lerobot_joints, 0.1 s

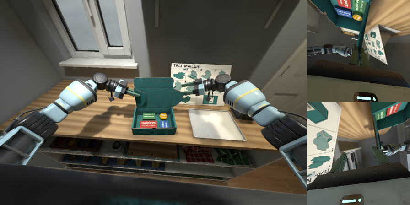R joints 78 29 -64 54 129 -60 105, 638 -127 188, 21 89 -40, -97 23 -1, 76. L joints 70 38 -57 71 124 -66 108, 564 143 185, 7 -91 -41, 100 7 1, 6. Torso joints 513. Base. Head 5 43. Camera 101 8 563, 73 6 -68, 9 -100 0
{"right_j1.pos": 77.5, "right_j2.pos": 29.5, "right_j3.pos": -64.2, "right_j4.pos": 53.8, "right_j5.pos": 128.6, "right_j6.pos": -60.2, "right_j7.pos": 104.9, "right_grip.pos": 69, "left_j1.pos": 69.7, "left_j2.pos": 37.8, "left_j3.pos": -56.7, "left_j4.pos": 70.6, "left_j5.pos": 124.4, "left_j6.pos": -66.1, "left_j7.pos": 107.8, "left_grip.pos": 6, "t1.pos": 513.1, "forward.pos": 0.0, "left.pos": 0.0, "turn_left.pos": 0.0, "pan.pos": 5.0, "tilt.pos": 43.0}

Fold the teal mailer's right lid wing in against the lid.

{"right_j1.pos": 76.2, "right_j2.pos": 31.0, "right_j3.pos": -63.7, "right_j4.pos": 58.7, "right_j5.pos": 128.9, "right_j6.pos": -63.6, "right_j7.pos": 104.0, "right_grip.pos": 69, "left_j1.pos": 69.7, "left_j2.pos": 37.7, "left_j3.pos": -56.7, "left_j4.pos": 70.2, "left_j5.pos": 124.5, "left_j6.pos": -66.2, "left_j7.pos": 107.6, "left_grip.pos": 5, "t1.pos": 513.1, "forward.pos": 0.0, "left.pos": 0.0, "turn_left.pos": 0.0, "pan.pos": 5.0, "tilt.pos": 43.0}
